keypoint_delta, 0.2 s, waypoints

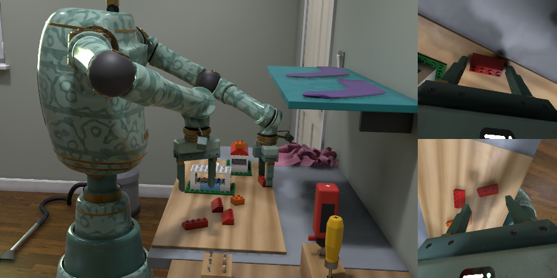R -21 418 1132, 1 100 0, -92 1 -39, 70. L 203 519 1485, 1 100 2, 18 1 -98, 78. Base. Camera 551, 1 25 97, 100 -2 0

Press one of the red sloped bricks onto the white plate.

R500500500 L500503500500500500500500500 B500500500
